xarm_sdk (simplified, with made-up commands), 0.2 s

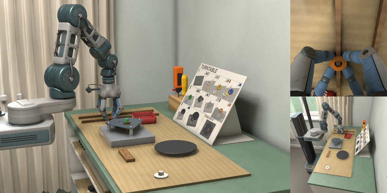R 454 162 30, 0 0 -100, 71 70 0, 33, tips 0 -26 157, 26 0 157, 0 26 157, -27 0 157. Base. Camera -41 -1891 578, 30 93 -21, 95 -32 -2
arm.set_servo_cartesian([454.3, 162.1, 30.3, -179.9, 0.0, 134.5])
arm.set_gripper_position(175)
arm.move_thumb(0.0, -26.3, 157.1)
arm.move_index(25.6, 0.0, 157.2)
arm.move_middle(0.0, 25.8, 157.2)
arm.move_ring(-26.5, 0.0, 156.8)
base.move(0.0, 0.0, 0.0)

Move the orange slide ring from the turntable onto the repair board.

arm.set_servo_cartesian([454.4, 162.0, 30.6, -180.0, 0.1, 134.5])
arm.set_gripper_position(177)
arm.move_thumb(0.0, -27.9, 157.1)
arm.move_index(27.1, 0.0, 157.2)
arm.move_middle(0.0, 26.3, 157.2)
arm.move_ring(-27.1, 0.0, 156.8)
base.move(0.2, 0.0, 0.0)
